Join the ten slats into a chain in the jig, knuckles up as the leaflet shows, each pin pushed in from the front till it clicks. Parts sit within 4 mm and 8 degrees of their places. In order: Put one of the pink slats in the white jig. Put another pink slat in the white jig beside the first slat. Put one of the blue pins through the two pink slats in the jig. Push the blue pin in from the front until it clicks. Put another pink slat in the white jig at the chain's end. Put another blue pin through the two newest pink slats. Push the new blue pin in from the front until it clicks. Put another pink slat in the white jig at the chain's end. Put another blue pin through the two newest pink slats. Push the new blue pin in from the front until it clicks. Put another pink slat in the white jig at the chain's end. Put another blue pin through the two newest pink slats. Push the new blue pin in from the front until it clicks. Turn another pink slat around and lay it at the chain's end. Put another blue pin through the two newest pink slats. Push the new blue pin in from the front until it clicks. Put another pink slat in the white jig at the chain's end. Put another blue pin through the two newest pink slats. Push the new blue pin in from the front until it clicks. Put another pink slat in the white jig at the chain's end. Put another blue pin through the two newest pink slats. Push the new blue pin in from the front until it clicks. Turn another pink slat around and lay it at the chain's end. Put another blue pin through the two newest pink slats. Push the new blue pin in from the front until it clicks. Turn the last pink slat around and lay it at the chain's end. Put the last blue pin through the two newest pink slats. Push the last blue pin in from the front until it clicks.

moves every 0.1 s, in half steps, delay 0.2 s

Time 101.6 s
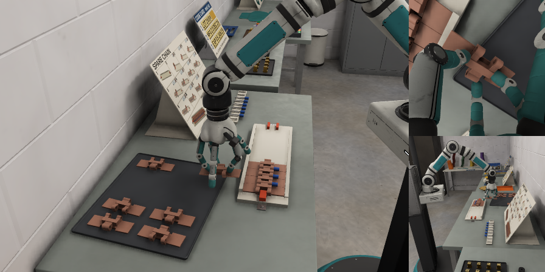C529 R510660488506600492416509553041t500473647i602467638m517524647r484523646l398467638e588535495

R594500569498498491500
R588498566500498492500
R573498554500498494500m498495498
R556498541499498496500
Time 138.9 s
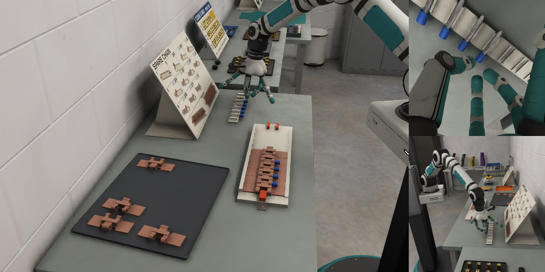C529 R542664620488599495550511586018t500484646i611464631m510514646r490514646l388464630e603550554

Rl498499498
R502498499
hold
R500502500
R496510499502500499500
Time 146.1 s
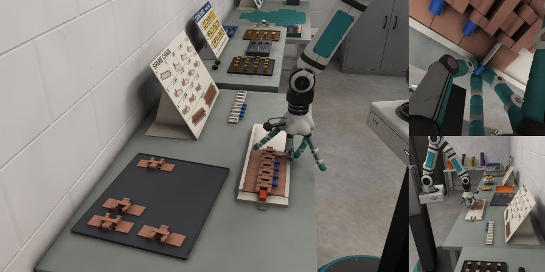C529 R564668512499600500554501584009t500488647i609465633m508511648r493509647l395466636e617518502

R493498502t500503499m498496497
R484498504501500502500m498495497l497499497
R480500505
R480500505i499500501
R482498506500500502500
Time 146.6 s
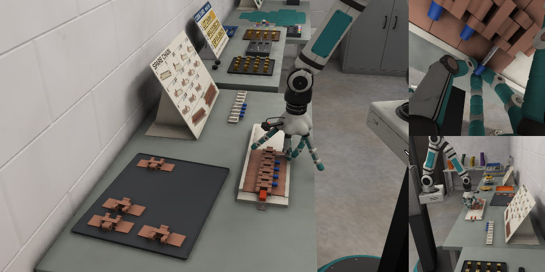C529 R562668512498600500554501584009t500488647i609465633m508510647r493509647l395466636e616518502

R483498504t500502499m499496498l497499497
Rt500501499i501500500m500499499r502499499l499500499
Rt500499500m501500500r501500499l499500500
R497498503
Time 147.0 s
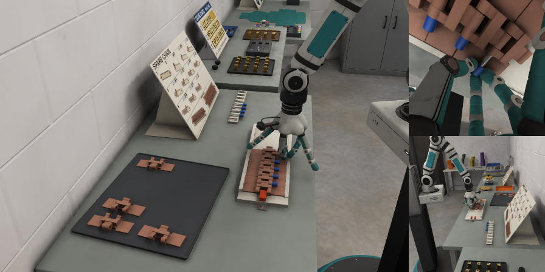C529 R559668513498600500554501584010t500488647i608465634m506511647r491510647l396466637e614519503

Rt500499500m502500500r501500499
Rt500499500m502501500r501501499
Rt500497500m503503500r500502499l501500501
Rt500495500i502499498m504504500r499504499l497499498
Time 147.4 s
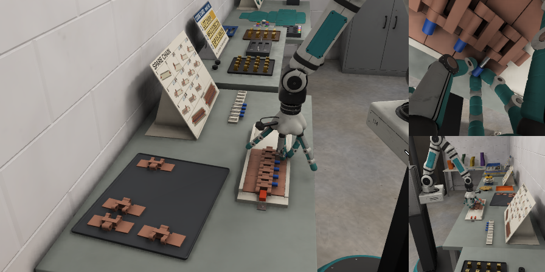C529 R558668513498600500554501584012t500486647i608465634m507512647r489511647l397467637e614519503

Rt500496500i504499497m503502500r500504499l494498495
Ri504499496l494498495
R504498499500498500500i504499496r501501500
R515498498500486498500l496499496
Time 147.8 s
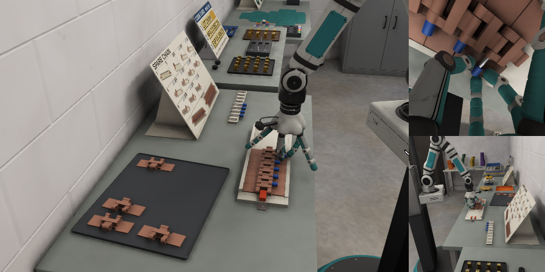C529 R558668513497600500554501584020t500482647i608465633m510515647r489514646l394466635e614519503

R528498497499470496500r500499501l497499497
R530498506499462496500l497499497
R523498516500460498500r500499500
R513500522500470500500
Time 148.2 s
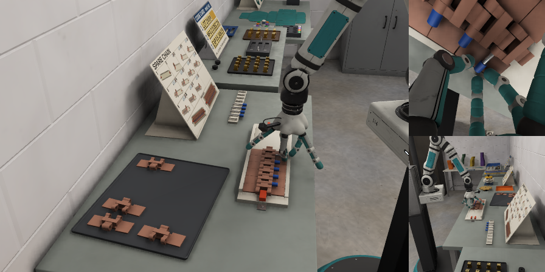C529 R561668513499600500544500590021t500481647i612464630m511515647r489515646l391465632e615519502

R504500517500482500500l496499496
R491500512500492500500
R479500509
R475500508
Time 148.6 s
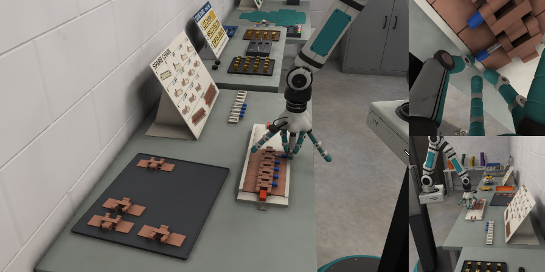C529 R564668516500600500524500597021t500481647i612464629m511515647r489514647l390464631e616518504

R471498507500500500500t500501500
R471498507t500501499
R478498507
R484498504
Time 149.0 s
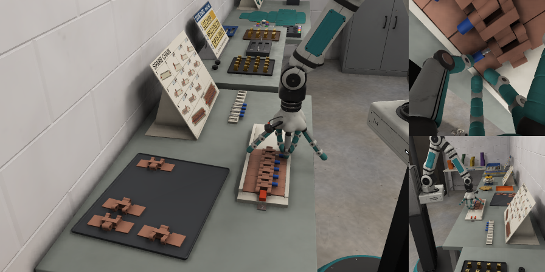C529 R560668517501600500522500598021t500482647i612464629m511515647r489514647l389464631e613520505

R493498502
R502496500
R511496499m499500500
R513492499
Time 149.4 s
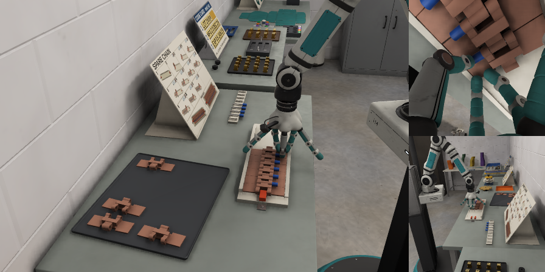C529 R558668518501600500522500598020t500482646i612464629m511515647r489514647l389464631e612520505

R511488499
R506490500
hold
hold
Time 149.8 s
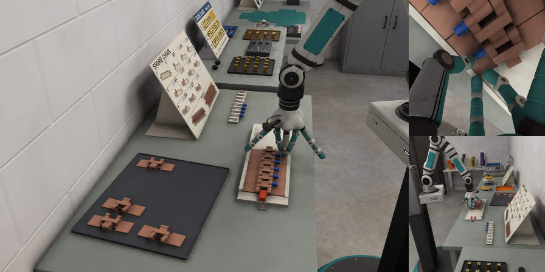C529 R559666518500600500522500598020t500482646i612464629m510515647r489514647l389464631e614519504

hold
R502486500
R502472499
R494470492500496500500
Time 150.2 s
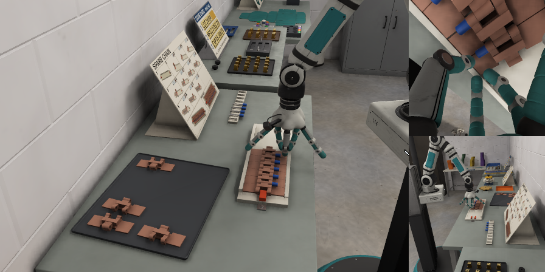C529 R560666518500600500522500597020t500482646i612464629m510515647r489514647l389464631e615519504

R482476483500492500500t500498501m502501500r499502500
R459486465500486500500t500494501m504504500r497505500
R442494446498478501500t500491500m505507500r495507500
R425500429498472501500t500489500m506509500r494509500
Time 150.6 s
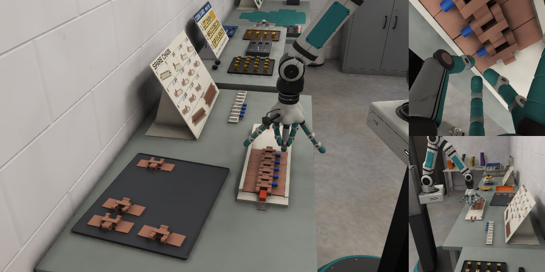C529 R555660513500600500516500599023t500480647i612464629m512516647r488516646l389464631e617518502

R413500420498470501500t500489500m507510500r493509500
R408500415498468501500t500492500r494508500
R408500415498466501500t500495500
R410500417498466501500
